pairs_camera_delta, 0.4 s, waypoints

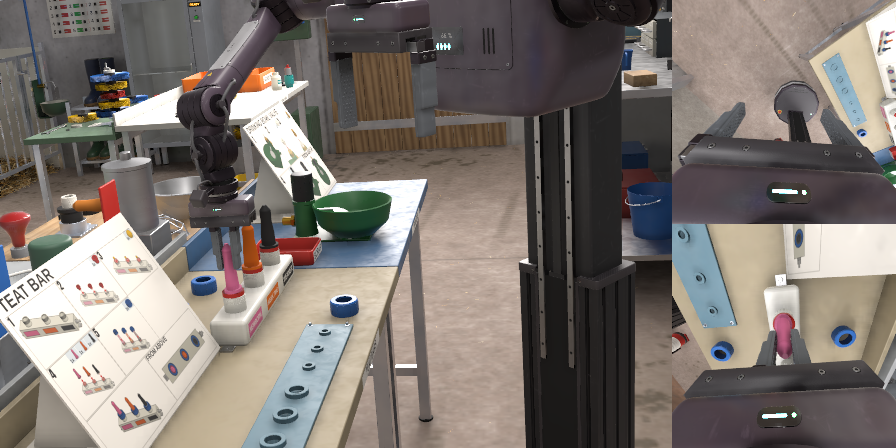R -196 69 1596, 9 96 28, -98 4 20, 19. L 51 -110 919, 9 96 28, -63 -16 76, 110. Base. Camera 639, -9 -96 -28

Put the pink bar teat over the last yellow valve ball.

R: position x=+0 y=+0 z=+0 rotation rx=+0.0 ry=+0.0 rz=-0.1 grip=+40 | L: position x=-1 y=+0 z=+0 rotation rx=+0.1 ry=+0.0 rz=+0.0 | base forward=+0 left=+0 turn_left=+0.0
